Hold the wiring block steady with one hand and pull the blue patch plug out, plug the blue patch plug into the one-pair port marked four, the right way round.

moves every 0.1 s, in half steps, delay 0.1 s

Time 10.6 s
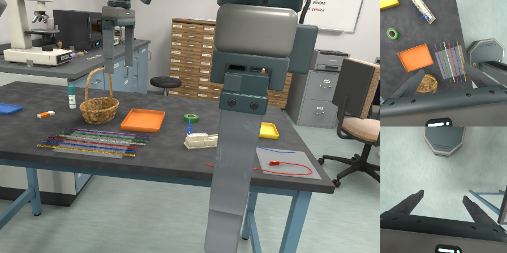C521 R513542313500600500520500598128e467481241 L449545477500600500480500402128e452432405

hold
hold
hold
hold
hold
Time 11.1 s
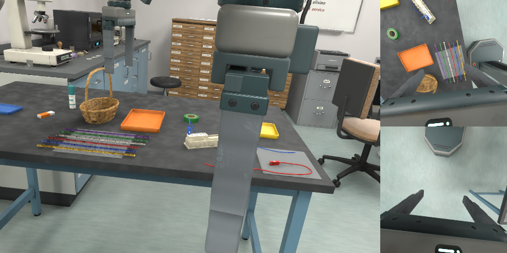C521 R513542313500600500520500598128e467481241 L449545477500600500480500402128e447429406

R491498511504504499460 L504494499500498500460
R485498526511508501460 L514492498500496500460
R476498555521516503460 L534488500500492500460
R464496584529526506460 L554482501500490500471e532518485
R448492618542536512460 L576476503502484499500e544524481
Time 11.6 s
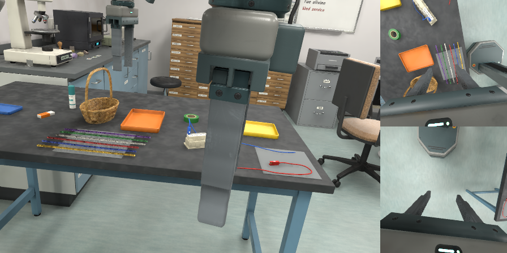C521 R511542318499600507526493596070e467482241 L453543477500600500483500402060e448430405

R437488641551544517480 L590472504502480499500e551532480
R428484659558546521500 L602472505500478500500e560538480
R424482666560548527500 L608472502500478500500
R423478669561546532500 L612472504499478498500
R422476670563546536500 L612472504500478497500
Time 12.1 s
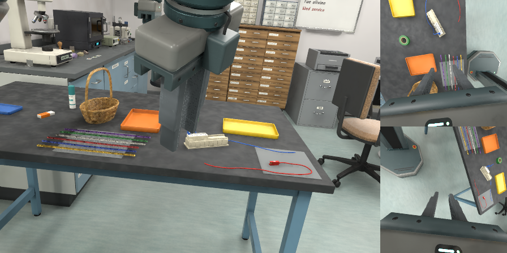C521 R498540349494590543557467575034e469489242 L473538478499600500497500400059e459436401

R421472668561542540500e518564524 L612474504500476497500e551548498
R422470667562540544500e519566534 L610474503500476497500e548548504
R424468666562536547500 L610476503500476497500e544550512
R425468665561532550500 L610478506500478497500e543554516
R430468661560528551500 L609480504500478500500e541556523
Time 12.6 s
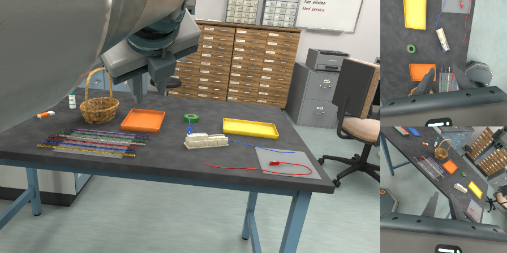C521 R483535385490561579586465538034e473501248 L497533479500600500514500401059e469446400

R434468657557522551500 L608482502500478500500
R441470643553518549500 L598484503500480497500
R451474627546512545500 L585486504500482497500
R464478602538508538500 L569488501500486497500
R473482582530506529500 L554490501500488497500
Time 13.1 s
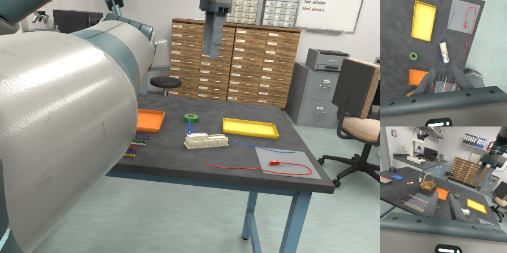C521 R471529416487524596598489516034e475514264 L519530481499600500529500404059e477457405

R483488557523504520500 L538492499500492497500
R487492537516504513500 L523494499
R493496519509502508500 L510494499
R495496507 L503496497
hold
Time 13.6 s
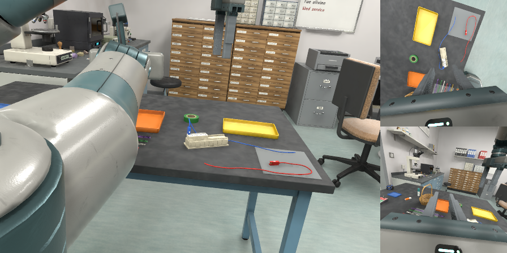C521 R468527426487509599599500513034e474524274 L526529481500600500533500406059e479462409

L497498497500500500500
hold
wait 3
R493496498 L496496498
R492494497 L495494497
hold
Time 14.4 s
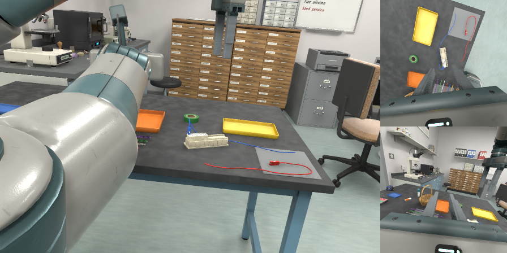C521 R468527426487509599599500513034e474524275 L526529481500600500533500406059e479462409

R492496497
hold
L497496497
hold
hold
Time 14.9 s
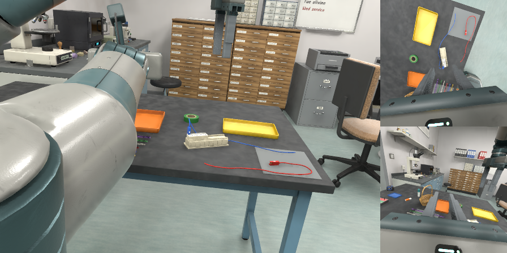C521 R468527426487509599599500513034e475523274 L526529481500600500533500406059e479462409

R496500498 L496500498
R496508498e500522503 L496506498e499514508
R496518498e500534503 L496518498e499526508
R496530498e500546503 L497530497e499540508
R496542498e500558503 L497542497e502552506
R496552498e500568503 L497552497e504560505
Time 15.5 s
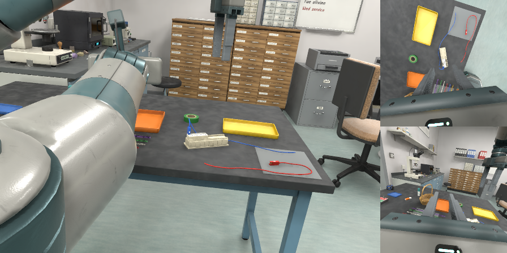C521 R468530426487509599599500513034e475525274 L526532481500600500533500406059e479464409

R496562498e498578501 L497562497e507566505
R496562498e498578501 L496562498e507566505
R496558498e498574501 L496558498e505564506
R496554498e500568503 L496552498e504562505
R496552498e500568503 L497552497e502562506
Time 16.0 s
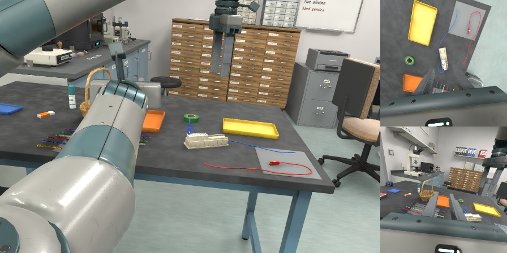C521 R468543426487509599599500513034e474538274 L526544481500600500533500406059e479476409

R496552498e500568503 L497552497e502564506
R496552498e500570503 L499554498e502564506
R496550498e500566503 L497550500e502562506
R496548498e500564503 L497548500e502560506
R495550497e498564501 L496548498e502560506
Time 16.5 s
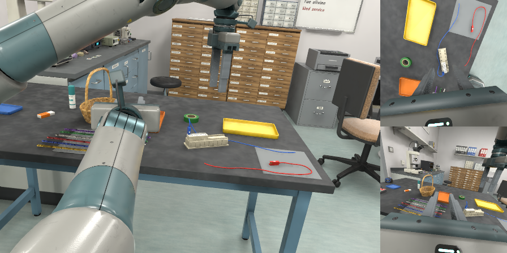C521 R468554426488509599599500513034e474550275 L526556481500600500533500406059e479488409

R495552497e498566501 L497550497e504562505
R496550498e500566503 L497550497e502560506
R496550498e500566503 L497550497e502560506
R496548498e500564503 L496548498e502560506
R496552498e500566503 L496550498e502562506
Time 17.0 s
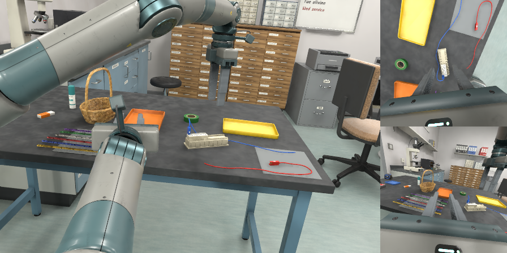C521 R468566426488509599599500513034e474561274 L526567481500600500533500406059e479499409

R496552498e500566503 L497552500e502562506
R496552498e500566503 L499552498e502562506
R496550498e500566503 L499550498e502560506
R496550498e500564503 L497548497e504560505
R496546498e500562503 L496546498e502558506
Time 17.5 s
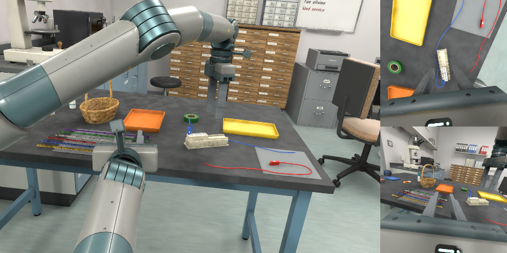C521 R468577426488509599599500513034e474572274 L526579481500600500533500406059e479510409

R496542498e500556503 L496540498e500556506
R496530498e500548503 L496532498e498550507
R496518498 L499518498
hold
R496502498 L499500498
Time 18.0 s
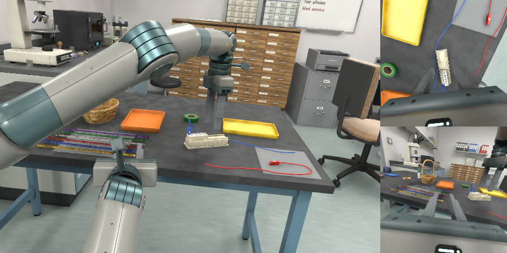C521 R468585426487509599599500513034e475581274 L526587481500600500533500406059e479520409

hold
hold
hold
hold
L499510498
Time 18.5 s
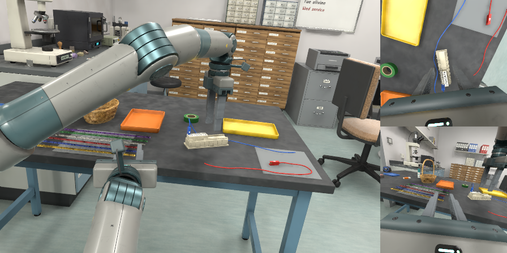C521 R468586426488509599599500513034e475582274 L526587481500600500533500406059e479520409

L499524498
L499544498500498500500
L500558500
L500560500
L499552498
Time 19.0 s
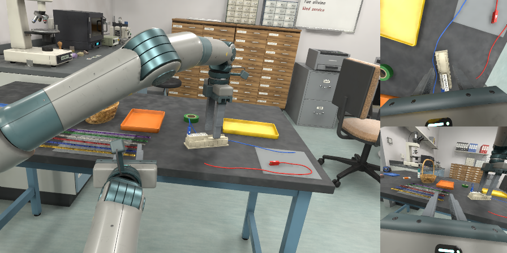C521 R468586426488509599599500513034e475582274 L526595481500600500534500406059e480523409

L497538500
L496524498
hold
L497504497
hold
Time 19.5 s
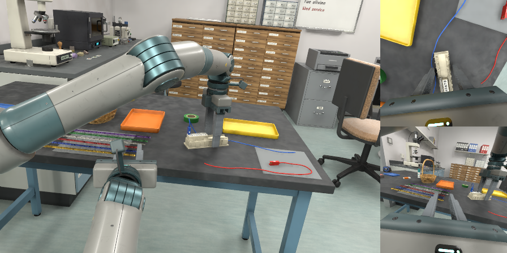C521 R468586426487509599599500513034e475582274 L526602481500600500534500406059e483526408

L499498498
L499498498500500500460
L497498500500500500460
L499498498500500500462
hold
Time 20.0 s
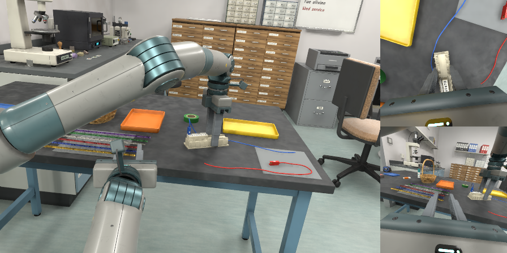C521 R468586426488509599599500513034e475582274 L526603481500600500534500406038e483526408

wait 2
L496490498
L492482494500502500500
L482474479500504500500e492478481
L470472459500506500500e490464458
L452476435500508500500e488452431
L438482419500510500500e485448412
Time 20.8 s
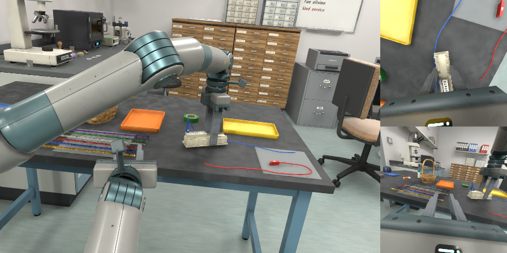C521 R468586426487509599599500513034e475582274 L524600478500600500532500405038e482523405

L426490408501512502500e481446401
L419494403501512502500
L414496400500512503500
L414498400498512501500
L414500406498512501500e464458415
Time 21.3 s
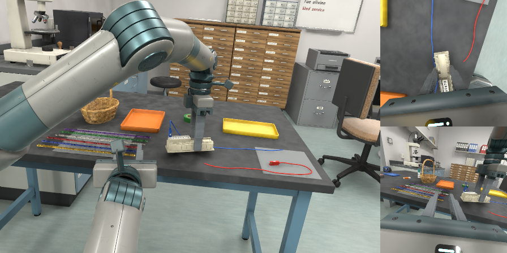C521 R468586426487509599599500513034e474582275 L510598460501600501525500403038e476510383

L419502414500512503500e462462425
L423502426500512503500e465468438
L431506438500510503500
L444508453498508501500
L453512467
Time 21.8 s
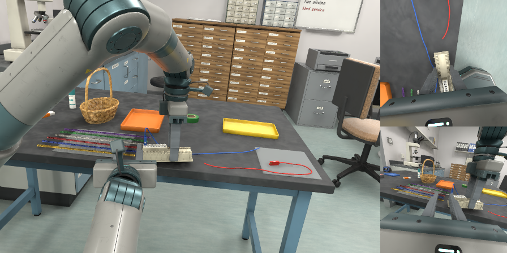C521 R468586426487509599599500513034e474582275 L494599443501600501516500401038e468501367

L466512479498504501500
L477510488
L489508494
L495508497
hold
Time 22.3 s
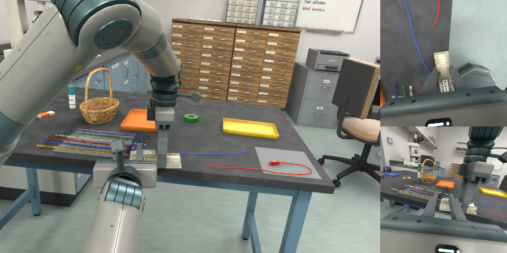C521 R468586426487509599599500513034e474582275 L487602438500600500513500401038e466500363

L497502500
hold
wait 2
R498504510
R495510522
R494516539
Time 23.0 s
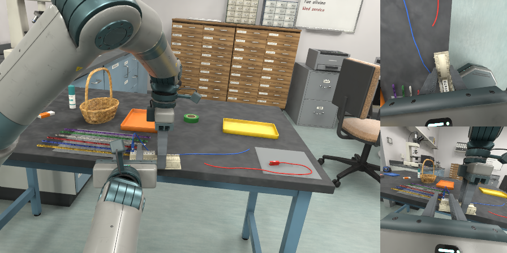C521 R468586426488509599599500512034e474582275 L487603438500600500513500401038e466500363

R495520552
R496518554
R494514548
R494504536
R494500524
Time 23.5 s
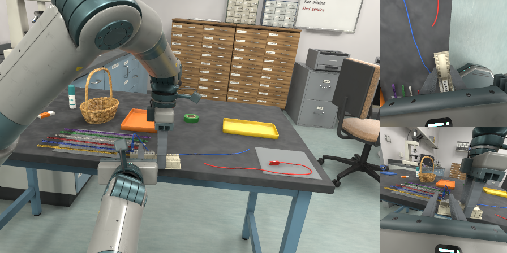C521 R467590436487509599599500513034e472589285 L487603438500600500513500401038e466500363

R498498513
hold
hold
hold
R496498498500500500466
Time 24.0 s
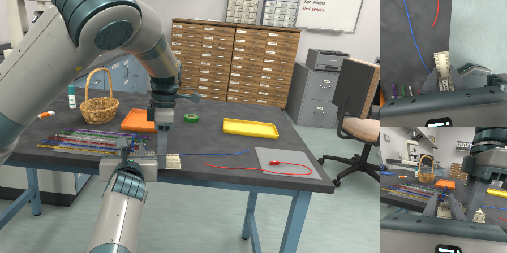C521 R467590440487509599599500513034e471590288 L487603438500600500513500401038e466500363

hold
hold
hold
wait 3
R499498498
hold
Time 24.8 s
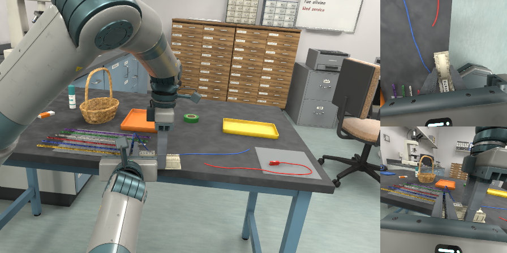C521 R467590440487509599599500513007e471589288 L487603438500600500513500401038e466500363

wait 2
L499504498
L499508498
R500496500 L499512498
R500494500 L499514498
R500490500
